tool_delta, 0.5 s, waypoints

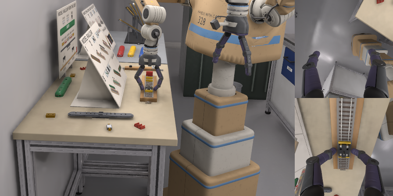R 26 512 1545, 0 100 0, 100 0 -1, 38, tips 0 -28 146, 0 27 146. L 263 288 1115, 0 100 0, -49 0 87, 126, tips 0 75 146, 0 -74 147. Base. Camera 548, 1 34 94, 100 -4 0

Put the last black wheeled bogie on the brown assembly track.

R501501499500500500501t500499500i500500501 L500500500500500500500 B500500500
